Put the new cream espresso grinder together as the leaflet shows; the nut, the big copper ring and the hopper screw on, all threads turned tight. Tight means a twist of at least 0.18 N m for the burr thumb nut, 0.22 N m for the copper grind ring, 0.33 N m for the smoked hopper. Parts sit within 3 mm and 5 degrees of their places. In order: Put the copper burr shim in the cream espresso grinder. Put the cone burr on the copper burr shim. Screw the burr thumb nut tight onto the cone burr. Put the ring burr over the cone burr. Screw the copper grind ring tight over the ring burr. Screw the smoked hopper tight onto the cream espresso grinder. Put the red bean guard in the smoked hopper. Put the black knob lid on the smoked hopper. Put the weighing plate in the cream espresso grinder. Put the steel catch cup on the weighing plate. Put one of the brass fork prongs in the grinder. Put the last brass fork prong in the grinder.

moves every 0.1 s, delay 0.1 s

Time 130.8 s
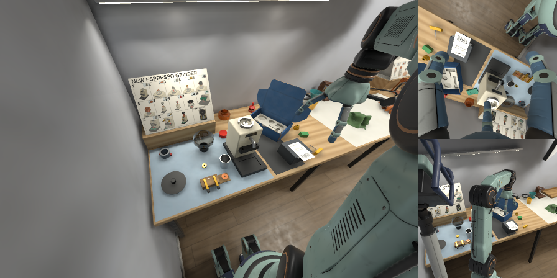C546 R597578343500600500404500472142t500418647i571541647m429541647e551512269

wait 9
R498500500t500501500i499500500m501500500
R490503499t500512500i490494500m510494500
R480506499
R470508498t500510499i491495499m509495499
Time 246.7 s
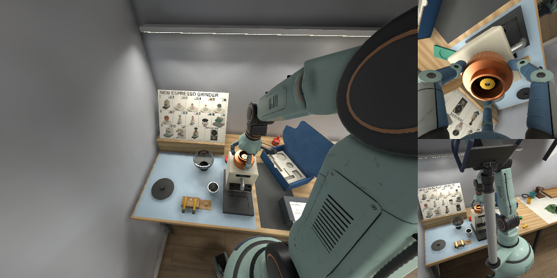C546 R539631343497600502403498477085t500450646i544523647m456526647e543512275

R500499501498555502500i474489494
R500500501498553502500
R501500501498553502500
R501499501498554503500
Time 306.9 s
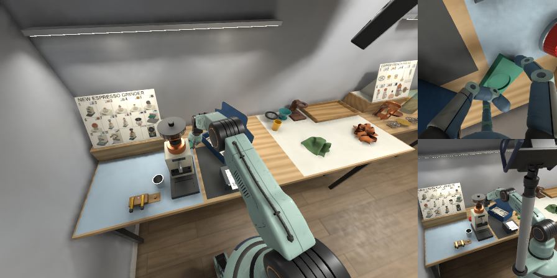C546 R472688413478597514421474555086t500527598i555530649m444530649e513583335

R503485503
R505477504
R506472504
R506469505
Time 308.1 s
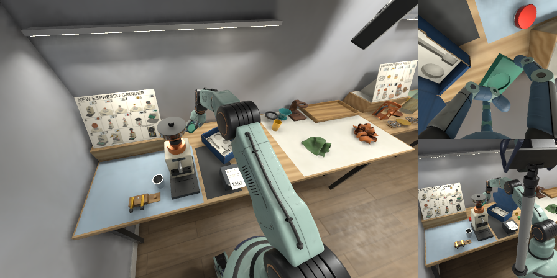C546 R479646419478596515422474556086t500527599i555530649m444530649e519563330

R510446503500502500500
R509446501500503499500
R508445500500504499500
R508446497500505500500
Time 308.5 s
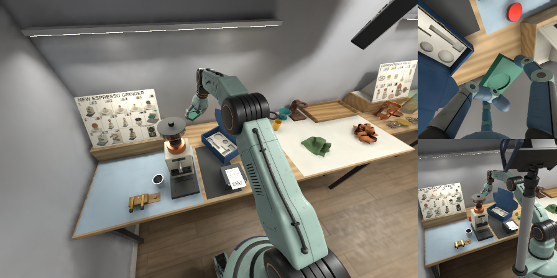C546 R483622420480597517424474560086t500527598i555530649m444530649e522556327

R509446495501505500500
R509446492501505500500
R508447490501505499500
R508447486501505499500
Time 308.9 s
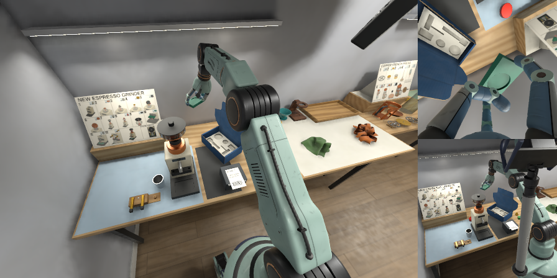C546 R487598417482596520429473565086t500527598i555530649m444530649e524548322

R507448481501505500500
R507451475501505500500
R506454470500505500500
R505459463500505500500
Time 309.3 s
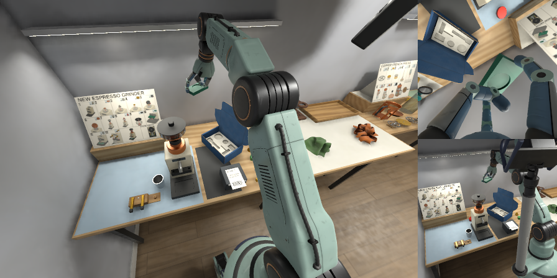C546 R490577407483596522434472570086t500527599i555530649m444530649e526536312

R504468457501505500500
R503479450501505500500
R502490446501505500500
R500502446501505500500
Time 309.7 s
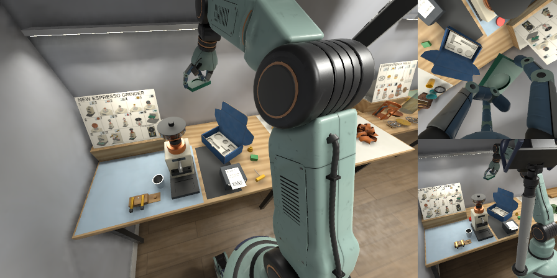C546 R491567386485595526440471574086t500527598i555530649m444530649e532519290

R499513448500505500500
R498523450500505500500
R497528453500506500500
R497533456500505500500
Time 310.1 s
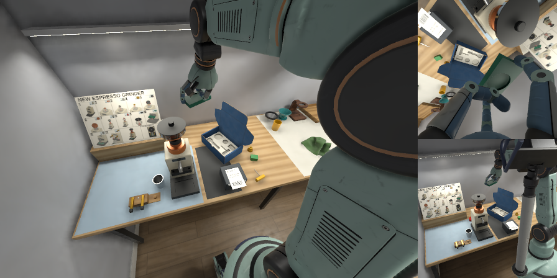C546 R490576364487595529446469579086t500527598i555530649m444530649e538511269

R496536458500505500500
R496539461501505500500
R495541464501505500500
R495544465500505500500
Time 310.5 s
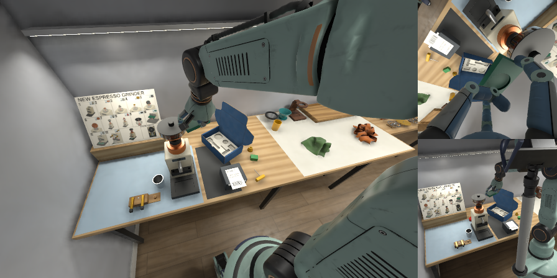C546 R489593347490594531452468582086t500527599i555530649m444530649e544509259

R495545468500505501500
R494546471501505501500
R493547472501505501500
R493549474501505501500
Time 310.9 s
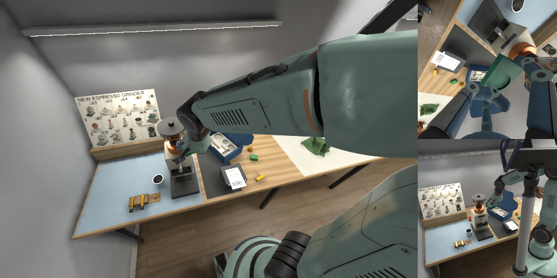C546 R486613334492594534459466585086t500527598i555530649m444530649e543509259

R493550476501505501500
R492550480501505501500
R491551482501505501500
R489553484502505501500
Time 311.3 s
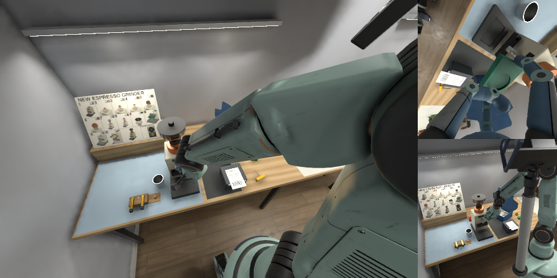C546 R483635324494593536465464587086t500527598i555530649m444530649e533511268

R488552487502505501500
R487552491501505501500
R486552496501504501500
R483552503501503502500
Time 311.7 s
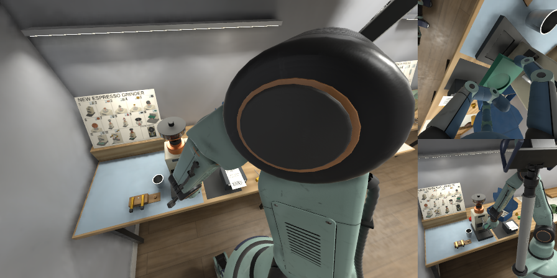C546 R478659320496592538471463588086t500527599i555530649m444530649e511521280

R480548510501503502500
R480539517501503501500
R481528521
R486517519501501501500
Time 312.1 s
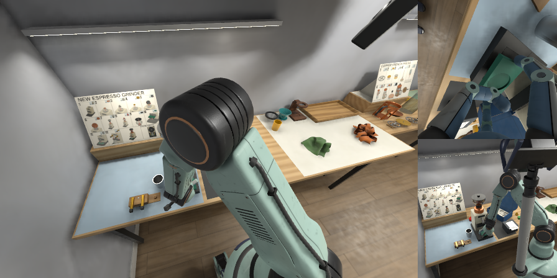C546 R469677326497592539475462589086t500527598i555529649m444530649e496536291

R491509514
R495503508
hold
hold
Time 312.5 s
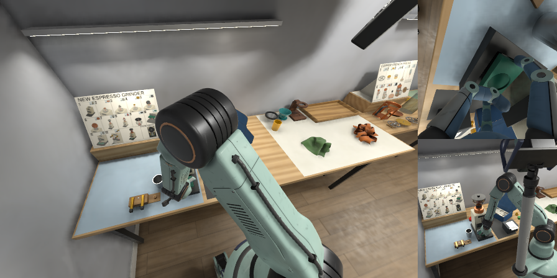C546 R467679330496592539476461589086t500527598i555529649m444530649e494539293

hold
R501499500501501500500
R501498499
R501499498500501499500
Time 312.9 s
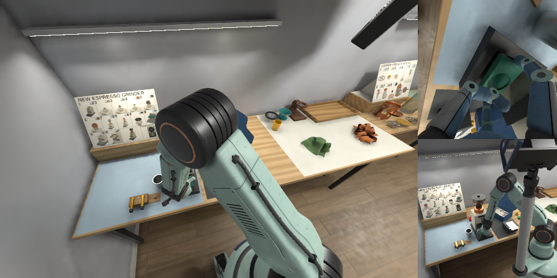C546 R467679330497592540476460589086t500527599i555529649m444530649e494539293

R501501499
R501503500
R500503500
R500502499
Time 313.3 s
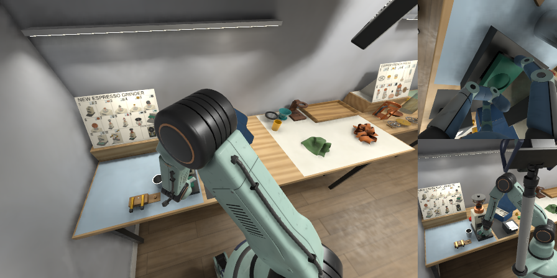C546 R467680330498592540476461589086t500527599i555529649m444530649e493539293

R499501498499500500500
R499501498497500501500
R500501499495500501500
R501501500493500501500
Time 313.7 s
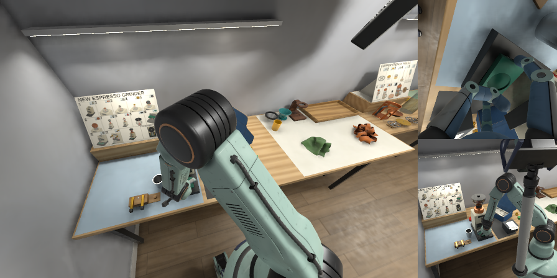C546 R467680329497593536477465591086t500527598i555530649m444530649e494539294

R501501501492500502500
R500501501493500502500
R500501502495500501500
R500501501
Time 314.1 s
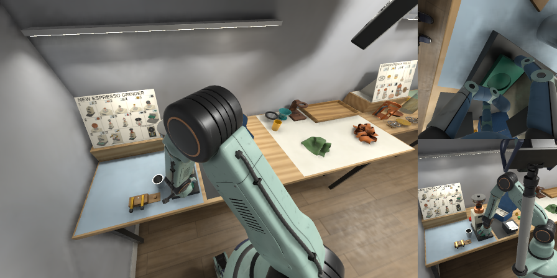C546 R467681329495596526478473594086t500527598i555530649m444530649e496539296

R501502501
R501503501
R501503501
R500502501
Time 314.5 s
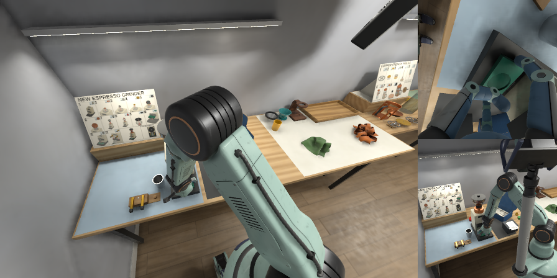C546 R467682330495596526478474594086t500527599i555530649m444530649e496540297

R500501500
hold
hold
Rt500499498i504502500m496502500
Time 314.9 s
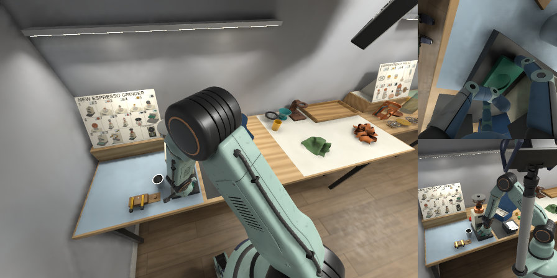C546 R467682330495596526478474594087t500527598i556531649m443531649e496540297

Ri505503500m495503500
Rt500500499i505503499m495503499
Ri506504499m494504499
Rt500500501i504503498m497503498
Rt500500501
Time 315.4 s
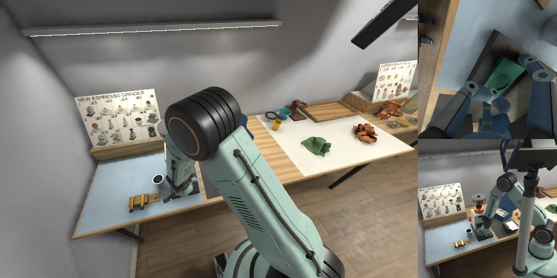C546 R467682330495596526478473594098t500527597i563535648m437535648e496540297

hold
Rt500499498i500501499m500501499
Rt500499498
hold
Rt500500499
hold
R500499500
R500494499t500500501
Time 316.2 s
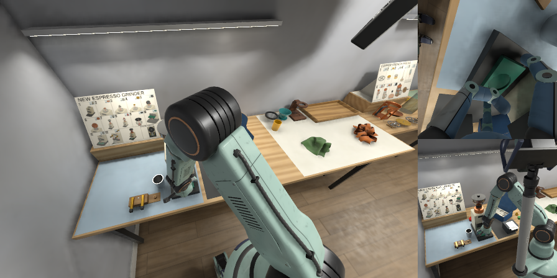C546 R467682330495596526478473594098t500526595i563536647m437536647e496540297

R501488497
R501481494
R501476493t500501501
R502480494499500500500t500501502
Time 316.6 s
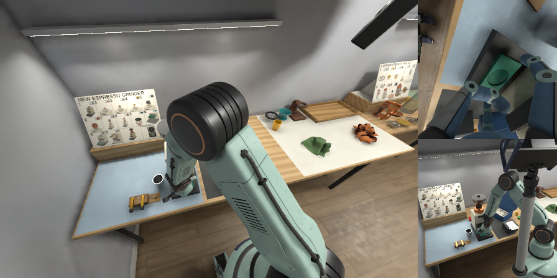C546 R468676328495596526478473594098t500526596i563536647m437536647e500534293

R501487496
R500494498
Rt500499499
hold
